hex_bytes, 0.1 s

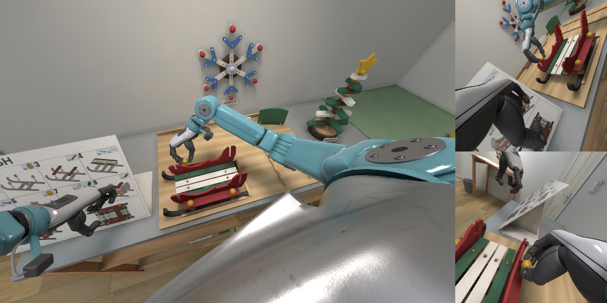R -161 473 331, 2 97 -24, -100 0 -6, 15, tips 15 32 124, 24 62 126, 7 62 125. L -328 427 122, 1 100 0, -18 0 -98, 27, tips 16 -18 107, 16 -76 108, 6 -43 74. Base. Head -35 52. Camera 594, 0 79 62, 100 0 0

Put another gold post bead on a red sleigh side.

80681181180A806810FFF8017EB809800800800800800800800800800800800800B84800800800800800800800800800800800800800800
